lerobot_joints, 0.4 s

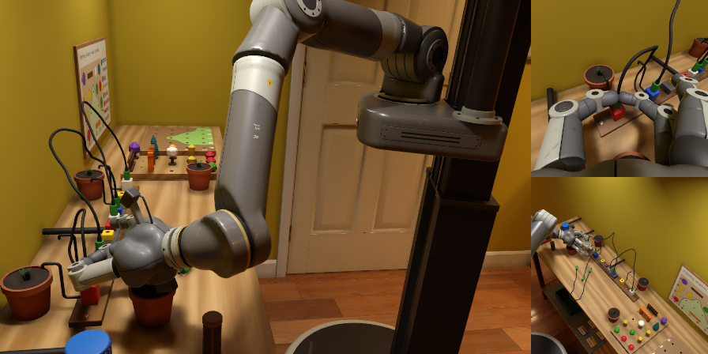R joints -47 75 28 78 97 -97 82, 571 516 87, 91 -15 -38, -16 -99 -1, 0, tips 0 -13 161, 30 94 176, 0 8 164, -30 95 176. Torso joints 832. Camera 190 1060 481, 17 -92 -35, -98 -20 6
{"j1.pos": -46.6, "j2.pos": 75.1, "j3.pos": 27.9, "j4.pos": 78.3, "j5.pos": 96.7, "j6.pos": -96.5, "j7.pos": 82.0, "grip.pos": 0, "thumb_x.pos": 0.0, "thumb_y.pos": -13.4, "thumb_z.pos": 160.8, "index_x.pos": 30.3, "index_y.pos": 94.2, "index_z.pos": 176.4, "middle_x.pos": 0.0, "middle_y.pos": 7.9, "middle_z.pos": 163.6, "ring_x.pos": -30.3, "ring_y.pos": 94.7, "ring_z.pos": 176.3, "t1.pos": 831.6}

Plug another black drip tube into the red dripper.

{"j1.pos": -46.9, "j2.pos": 76.3, "j3.pos": 28.1, "j4.pos": 78.0, "j5.pos": 96.7, "j6.pos": -95.4, "j7.pos": 81.7, "grip.pos": 0, "thumb_x.pos": 0.0, "thumb_y.pos": 14.1, "thumb_z.pos": 138.3, "index_x.pos": 30.3, "index_y.pos": 94.4, "index_z.pos": 176.7, "middle_x.pos": 0.0, "middle_y.pos": -33.2, "middle_z.pos": 124.3, "ring_x.pos": -30.3, "ring_y.pos": 94.3, "ring_z.pos": 176.5, "t1.pos": 830.8}
